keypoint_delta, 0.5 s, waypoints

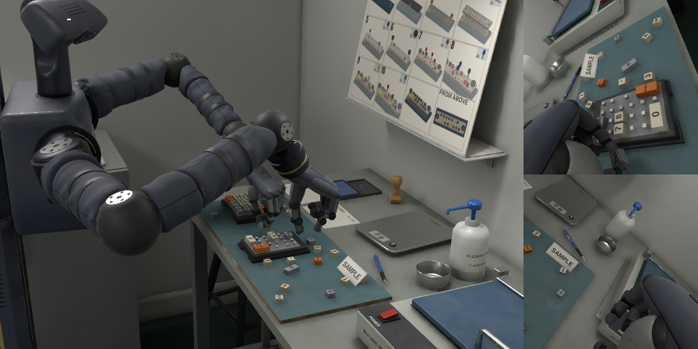R 93 570 1195, -8 100 -3, 90 9 43, 12, tips 15 28 124, 15 66 126, 6 43 74, -10 40 66, -21 39 60. L 9 738 1575, 1 100 -1, -72 1 69, 6, tips 15 -32 124, 16 -61 125, 7 -44 73, -10 -40 65, -21 -39 58. Base. Camera 793, 0 36 93, 100 -1 0

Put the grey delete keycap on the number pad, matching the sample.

R501501499503500503495499499t500500500i500500500m500500500r500500500l500500500 L571491433504500500485501497t500499500i500501500m500500500r500500500l500500501 B500500500
